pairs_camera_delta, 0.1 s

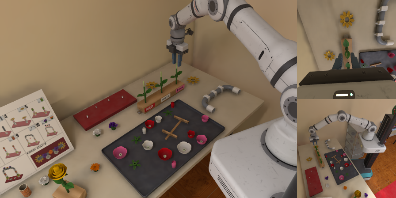R 151 -193 1253, 6 76 64, 66 45 -60, 26. Base. Camera 1553, -6 -77 -63

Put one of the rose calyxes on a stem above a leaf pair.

position x=-13 y=-4 z=-37 rotation rx=-0.3 ry=-3.1 rz=-2.6 grip=+4 | base forward=+0 left=+0 turn_left=+0.0
